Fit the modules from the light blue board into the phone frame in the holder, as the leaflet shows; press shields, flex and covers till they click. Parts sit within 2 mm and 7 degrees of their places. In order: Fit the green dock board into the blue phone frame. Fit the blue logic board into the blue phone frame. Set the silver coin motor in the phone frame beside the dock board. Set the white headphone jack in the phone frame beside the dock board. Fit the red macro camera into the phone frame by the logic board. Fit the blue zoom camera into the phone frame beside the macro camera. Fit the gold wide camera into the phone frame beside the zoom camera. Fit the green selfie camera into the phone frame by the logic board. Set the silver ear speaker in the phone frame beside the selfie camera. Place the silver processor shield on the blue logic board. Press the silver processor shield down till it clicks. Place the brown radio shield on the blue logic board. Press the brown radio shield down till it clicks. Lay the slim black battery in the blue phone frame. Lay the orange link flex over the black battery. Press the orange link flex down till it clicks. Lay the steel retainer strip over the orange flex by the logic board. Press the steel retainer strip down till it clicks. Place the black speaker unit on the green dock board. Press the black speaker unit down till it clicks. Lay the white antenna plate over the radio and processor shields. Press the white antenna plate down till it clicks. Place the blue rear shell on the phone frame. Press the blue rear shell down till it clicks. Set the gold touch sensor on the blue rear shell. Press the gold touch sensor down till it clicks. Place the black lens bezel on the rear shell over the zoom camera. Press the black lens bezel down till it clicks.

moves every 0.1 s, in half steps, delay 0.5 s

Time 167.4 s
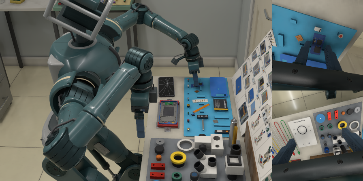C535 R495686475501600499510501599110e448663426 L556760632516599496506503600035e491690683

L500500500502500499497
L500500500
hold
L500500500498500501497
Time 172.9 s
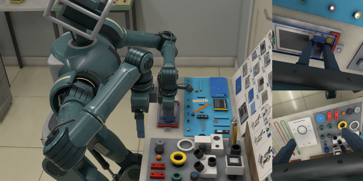C535 R495686475501600499510501599110e447663426 L519760570498600499490499401028e520709646

hold
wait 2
L500496500
L500488500
L501484507
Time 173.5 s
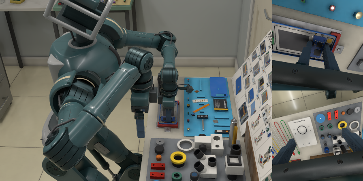C535 R495686475501600499510501599110e447663426 L519761570498600499490499401028e520710646

L506484519
L514486535500500500485
L522490553
L526494570
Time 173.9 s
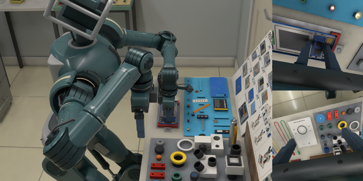C535 R495686475501600499510501599110e447663426 L519760570498600499490499401032e520710646

L531496585
L534498592
L536500593
L537500595499500498500
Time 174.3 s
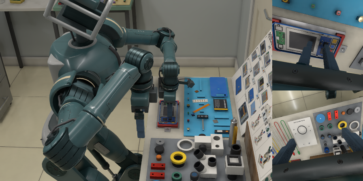C535 R495686475501600499510501599110e447663426 L522757577498600499490499401018e518706653

L535500596
L534502595
L537500595
L536500593
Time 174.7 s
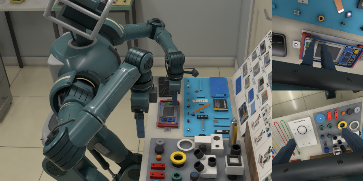C535 R495686475501600499510501599110e447663426 L529756597498600499490499401017e506701669

L536502593502500499500
L533506588
L528508576
L523508560
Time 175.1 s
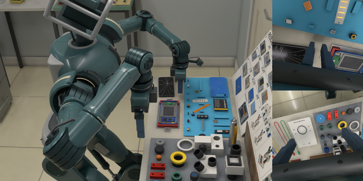C535 R495686475501600499510501599110e447663426 L537756618499600498490498401017e494696680

L517508541
L508508525
L503504510
hold
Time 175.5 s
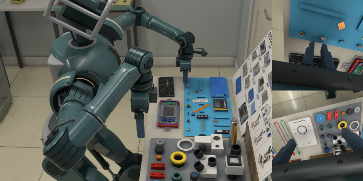C535 R495686475501600499510501599110e447663426 L544757637499600499490499401017e486693685

hold
hold
hold
L502508499500500497500
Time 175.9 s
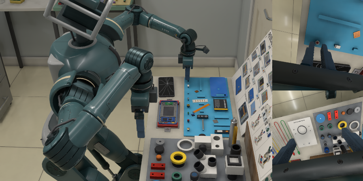C535 R495686475501600499510501599110e447663426 L547759644500600499490499401017e485692685

L503516500499500496500
L501514502
L500508500
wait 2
L500500500500500500497
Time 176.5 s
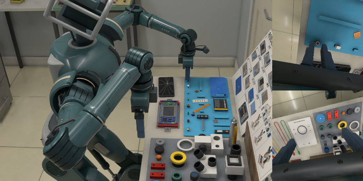C535 R495686475501600499510501599110e447663426 L547759643501600499490499401017e485692685

L500500500500500500496
hold
L500500500500500500497
hold
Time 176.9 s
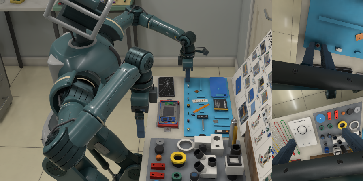C535 R495686475501600499510501599110e447663426 L547762643502600498490499401017e484693685

L500500500500500500497
hold
hold
hold
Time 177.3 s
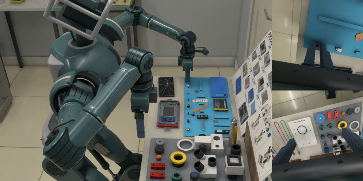C535 R495686475501600499510501599110e447663426 L547762643502600498490499401013e484693685

hold
L500490500
L499482498
L494480490
L486482478
L473486463
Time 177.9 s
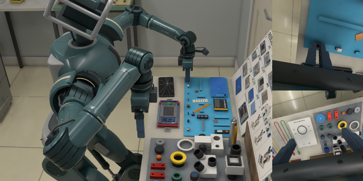C535 R495686475501600499510501599110e447663426 L547762643502600498490499401009e484693685

L463490448
L451496434e510496497
L443498422e516500494
L442498418
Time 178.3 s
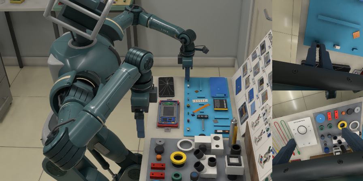C535 R495686475501600499510501599110e447663426 L546758642502600498490499401009e484692686

L441500419
L441502419
L442504421
L450506430
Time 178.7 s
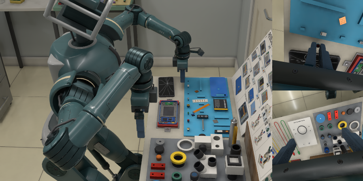C535 R495686476501600499510501599110e447663426 L538756631502600499490499401009e485692685

L458508442
L468510456
L480510470498502501500
L490506485
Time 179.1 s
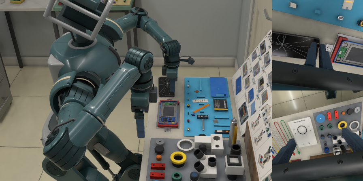C535 R495686476501600499510501599110e448663426 L525756613502600499490499401009e491695682

hold
hold
hold
hold
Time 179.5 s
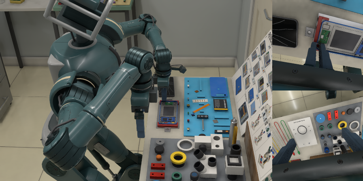C535 R495686475501600499510501599110e448663426 L515758599501600499489499401009e501702674

L500504500
L501506502
L501506502
L500506500
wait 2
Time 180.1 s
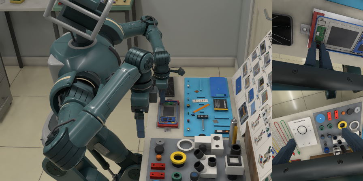C535 R495686475501600499510501599110e447663426 L514759598501600498489498401009e501702674

L500500500500500503505
hold
L500500500500500500500
hold
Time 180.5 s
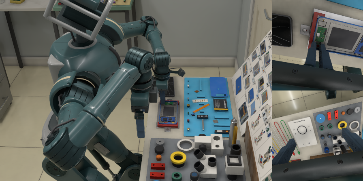C535 R495686475501600499510501599110e447663426 L514760598501600498489498401009e501703674

L500500500
L500492500
L501484502500502500500
L508484506500510500500
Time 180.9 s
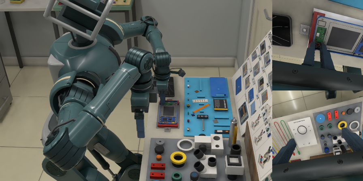C535 R495686475501600499510501599110e447663426 L514760598499600498489498401014e501703674

L513486512500518500500
L522488523500530500500
L530492532500544500500
L541496541500556500500
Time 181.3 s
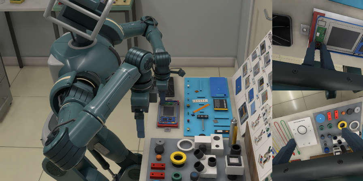C535 R495686475501600499510501599110e447663426 L514759598500600498489498401014e501702674

L546498547503564500500
L547500549502568499500
L547500549500568500500
L547500549500568500500e483480514
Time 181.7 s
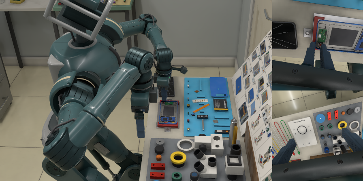C535 R495686475501600499510501599110e447663426 L518756602500600498471498404014e498699677

L547500549500570500500
L547502549500570500500
L547504549500566500500
L542508543500560500500
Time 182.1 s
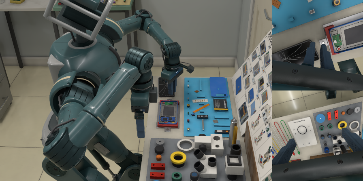C535 R495686475501600499510501599110e447663426 L528756612500600499429499429014e493695680

L533510535499552498500
L525512526499538498500
L517512517502524499500
L508508509502512499500
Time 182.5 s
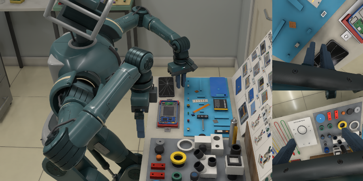C535 R495686475501600499510501599110e447663426 L538756622500600499405499468014e492693682

hold
L500500500500500500500
hold
hold
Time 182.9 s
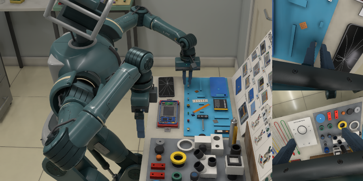C535 R495686475501600499510501599110e447663426 L545758630500600498400500505014e491693682

L500508500
L500516500
L500514500
L500506500
L500502500
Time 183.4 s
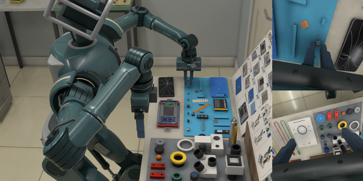C535 R495686475501600499510501599110e447663426 L547759631501600499401501511014e491693682

L500500500500500500497
L500500500500500500496
hold
L500500500500500500497
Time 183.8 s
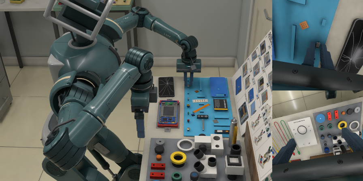C535 R495686475501600499510501599110e447663426 L547761631501600499401501511014e491694682

hold
hold
hold
hold
